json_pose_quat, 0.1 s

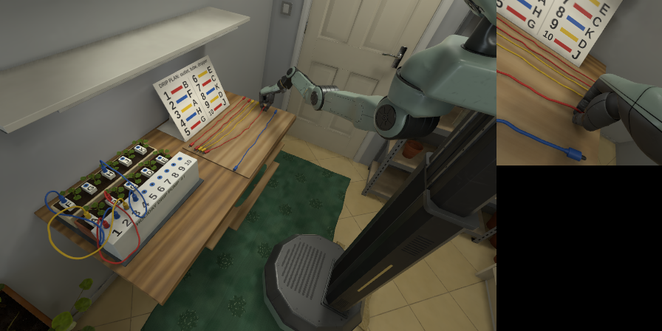R 658 -504 827, 0 9 -100, 100 0 0, 0, tips 19 49 149, 23 64 150, 8 52 82, -13 50 72. Base. Camera 220 675 1613, 27 -64 -72, -88 -47 9
{"arm": {"position": [0.658, -0.504, 0.827], "rotation": [0.032, -0.707, -0.706, -0.032], "gripper": 0.000, "thumb": [0.019, 0.049, 0.149], "index": [0.023, 0.064, 0.150], "middle": [0.008, 0.052, 0.082], "ring": [-0.013, 0.050, 0.072]}, "base": [0.000, 0.000, 0.000]}

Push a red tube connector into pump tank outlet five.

{"arm": {"position": [0.658, -0.504, 0.826], "gripper": 0.004, "thumb": [0.020, 0.039, 0.149], "index": [0.021, 0.072, 0.151], "middle": [0.008, 0.053, 0.089], "ring": [-0.014, 0.049, 0.079]}}
